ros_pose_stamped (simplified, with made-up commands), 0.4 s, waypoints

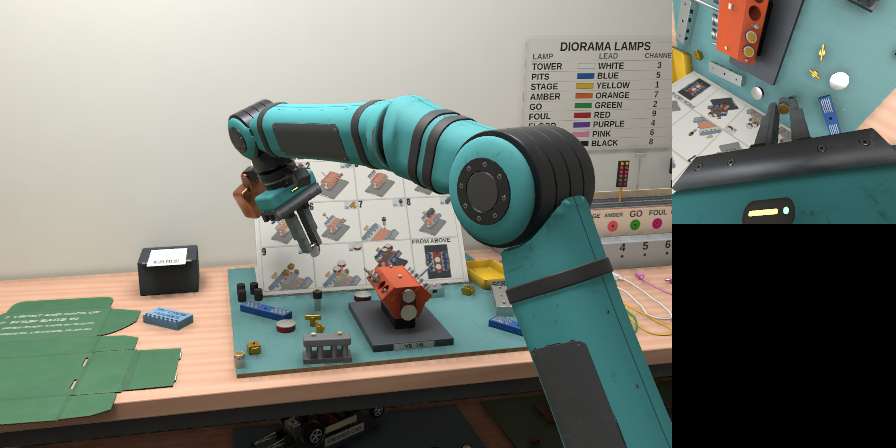R 674 510 153, 13 -36 -92, -79 53 -32, 15. Camera -433 289 473, 96 15 -24, 15 -99 -1
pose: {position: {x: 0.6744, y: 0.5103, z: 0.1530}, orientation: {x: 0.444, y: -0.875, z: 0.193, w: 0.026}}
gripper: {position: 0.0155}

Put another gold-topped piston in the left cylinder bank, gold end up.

pose: {position: {x: 0.6183, y: 0.4827, z: 0.1881}, orientation: {x: 0.229, y: -0.913, z: 0.335, w: -0.032}}
gripper: {position: 0.0085}
